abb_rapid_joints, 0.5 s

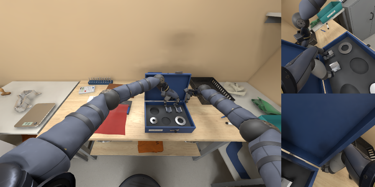R joints 67 30 -74 46 73 -42 8, 737 -261 950, -2 8 -100, 99 16 -1, 59, tips 15 10 125, 24 86 125, 6 81 125, -10 40 62, -21 39 56. L joints 73 -1 -79 47 98 -58 -41, 599 -124 1014, -7 -3 -100, -16 99 -2, 50, tips 15 -14 124, 24 -79 126, 7 -79 125, -10 -40 66, -21 -39 60. Torso joints 823. Base. Head 10 43. Camera 132 13 1539, 72 12 -69, 17 -99 0
T_ROB_R: MoveAbsJ [66.6,29.7,-74.3,46.5,72.6,-42.0,8.5], vmax, fine, tool0;
T_ROB_R: g_MoveTo 58.6;
T_ROB_R: Set_thumb [15.3,10.0,124.6];
T_ROB_R: Set_index [23.8,86.0,125.3];
T_ROB_R: Set_middle [5.6,81.2,125.0];
T_ROB_R: Set_ring [-9.8,40.1,61.9];
T_ROB_R: Set_little [-20.7,39.1,55.8];
T_ROB_L: MoveAbsJ [73.3,-0.9,-79.4,47.1,98.0,-58.3,-41.4], vmax, fine, tool0;
T_ROB_L: g_MoveTo 50.1;
T_ROB_L: Set_thumb [15.2,-13.9,124.4];
T_ROB_L: Set_index [23.6,-79.0,125.7];
T_ROB_L: Set_middle [6.6,-78.9,125.3];
T_ROB_L: Set_ring [-10.2,-40.1,66.3];
T_ROB_L: Set_little [-21.1,-38.7,59.8];
Set_torso [823.1];
Set_base [0.0,0.0,0.0];
Set_head [9.8,43.5];

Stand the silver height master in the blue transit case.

T_ROB_R: MoveAbsJ [67.0,31.2,-73.9,47.9,72.8,-42.6,8.2], vmax, fine, tool0;
T_ROB_R: g_MoveTo 43.9;
T_ROB_R: Set_thumb [17.2,45.4,117.1];
T_ROB_R: Set_index [22.6,66.3,123.4];
T_ROB_R: Set_middle [5.7,63.8,120.5];
T_ROB_R: Set_ring [-9.8,40.5,57.6];
T_ROB_R: Set_little [-21.1,40.3,52.0];
T_ROB_L: MoveAbsJ [73.3,12.2,-82.6,64.4,96.4,-54.6,-32.5], vmax, fine, tool0;
T_ROB_L: g_MoveTo 83.2;
T_ROB_L: Set_thumb [15.2,2.9,124.4];
T_ROB_L: Set_index [23.6,-96.0,125.7];
T_ROB_L: Set_middle [6.6,-96.0,125.3];
T_ROB_L: Set_ring [-10.2,-40.0,65.6];
T_ROB_L: Set_little [-20.7,-38.6,59.9];
Set_torso [823.9];
